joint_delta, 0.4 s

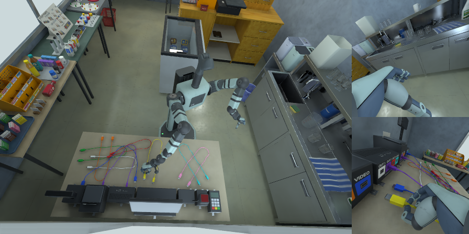R joints 106 11 -41 86 9 -14 120, 432 -627 33, 36 -33 -87, -68 -74 -1, 0, tips 14 30 91, 16 44 92, 6 37 54, -8 35 48. L joints 142 11 20 128 60 5 97, 462 313 135, 42 0 -91, 0 -100 0, 81, tips 13 10 103, 18 -89 104, 3 -89 105, -11 -90 102. Torso joints 690. Base. Camera 755 -703 1336, -43 35 -83, 48 87 12

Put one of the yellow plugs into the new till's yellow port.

R563462465547477484476500t501505498i501496498m500500501r500500500 L501500500501500500500500
